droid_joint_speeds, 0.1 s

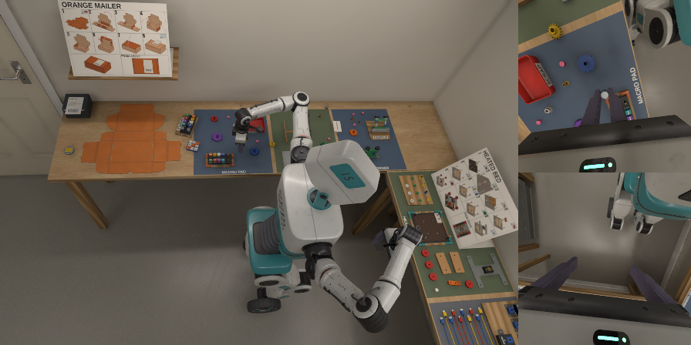R joints -11 136 45 120 -38 87 -128, 303 -217 1064, 0 0 -100, 0 100 0, 128. L joints 99 80 74 124 -95 -96 -35, -192 446 878, 1 0 -100, -19 -98 -1, 18. Torso joints 272. Base. Camera -340 -582 2394, 13 50 -86, 99 -9 10

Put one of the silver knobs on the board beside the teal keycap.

[-0.05, -0.04, -0.06, 0.16, -0.10, -0.16, 0.05, 0.00, 0.12, 0.70, 0.07, -0.22, 0.26, 0.11, 0.12, 1.00, 0.061, 0.000, 0.000, 0.00]
